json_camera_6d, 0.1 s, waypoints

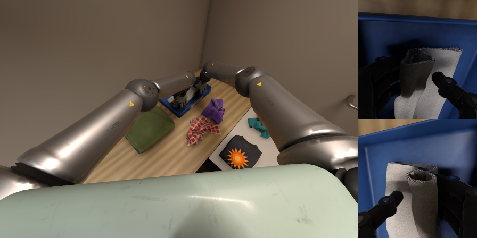R 138 -243 934, -13 11 99, 68 73 1, 41, tips 0 -30 145, 23 29 146, 0 29 146, -23 28 147. L -2 -123 864, -12 25 96, -68 -72 10, 41, tips 0 31 145, 23 -28 147, 0 -28 147, -23 -28 147. Base. Head -5 58. Camera 1482, 0 -52 -85
{"right": {"position": [0.138, -0.243, 0.934], "rotation": [0.724, -0.669, 0.170, 0.678, 0.735, 0.006], "gripper": 0.041, "thumb": [0.000, -0.030, 0.145], "index": [0.023, 0.029, 0.146], "middle": [0.000, 0.029, 0.146], "ring": [-0.023, 0.028, 0.147]}, "left": {"position": [-0.002, -0.123, 0.864], "rotation": [-0.720, 0.644, -0.259, -0.683, -0.723, 0.104], "gripper": 0.041, "thumb": [0.000, 0.031, 0.145], "index": [0.023, -0.028, 0.147], "middle": [0.000, -0.028, 0.147], "ring": [-0.023, -0.028, 0.147]}, "base": [0.000, 0.000, 0.000], "head": [-0.086, 1.014]}

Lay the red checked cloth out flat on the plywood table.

{"right": {"position": [0.136, -0.245, 0.934], "rotation": [0.723, -0.671, 0.163, 0.679, 0.734, 0.010], "gripper": 0.040, "thumb": [0.000, -0.030, 0.145], "index": [0.023, 0.029, 0.146], "middle": [0.000, 0.028, 0.146], "ring": [-0.023, 0.029, 0.146]}, "left": {"position": [-0.004, -0.126, 0.863], "rotation": [-0.720, 0.641, -0.265, -0.683, -0.722, 0.110], "gripper": 0.040, "thumb": [0.000, 0.030, 0.145], "index": [0.023, -0.029, 0.147], "middle": [0.000, -0.028, 0.147], "ring": [-0.023, -0.029, 0.147]}, "base": [0.000, 0.000, 0.000], "head": [-0.079, 1.010]}
